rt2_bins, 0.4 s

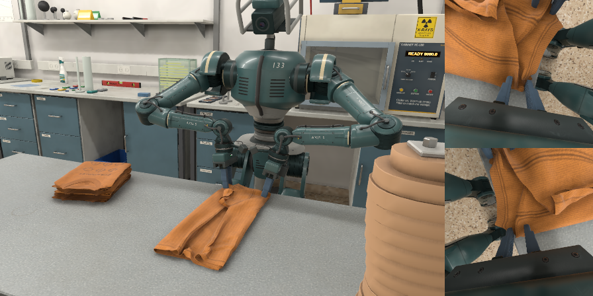R 280 -60 816, 10 16 -98, 99 -5 10, 22. L 290 87 816, 10 -21 -97, -100 -2 -9, 28. Base. Camera 1335 345 1302, -89 -36 -29, -38 92 2

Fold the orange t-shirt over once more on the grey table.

0 131 128 128 128 127 128 226 131 128 128 128 128 127 218 128 128 128
